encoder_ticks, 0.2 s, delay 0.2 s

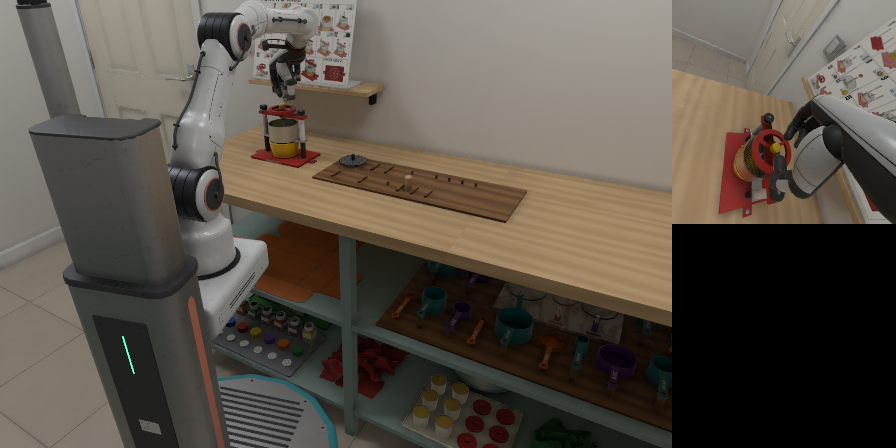R joints 5 30 68 14 69 -79, 772 57 1067, 3 1 -100, 72 69 2, 20, tips 24 37 156, 24 94 157, 9 61 104, -14 58 89, -30 55 84. Torso joints 467. Base. Camera -795 -583 1495, 84 25 -48, 27 -96 -3
2103,2392,2817,2203,2829,1150,20,24,37,156,24,94,157,9,61,104,-14,58,89,-30,55,84,467,0,0,2048

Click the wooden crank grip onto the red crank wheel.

2175,2295,2947,2221,2783,1166,16,24,40,155,24,94,157,9,61,105,-14,57,94,-30,55,84,467,0,0,2048
